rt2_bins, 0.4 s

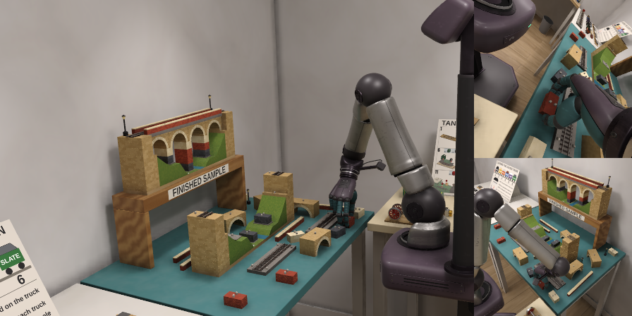R 323 -157 21, 0 0 -100, 7 100 0, 48, tips 15 14 125, 24 77 125, 6 77 125, -10 40 66, -22 39 59. Camera -161 1477 643, 46 -86 -23, -88 -46 -6

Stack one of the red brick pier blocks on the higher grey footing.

0 127 128 128 128 128 128 172 129 138 126 127 125 127 128 125 127 128 128 126 129 128 126
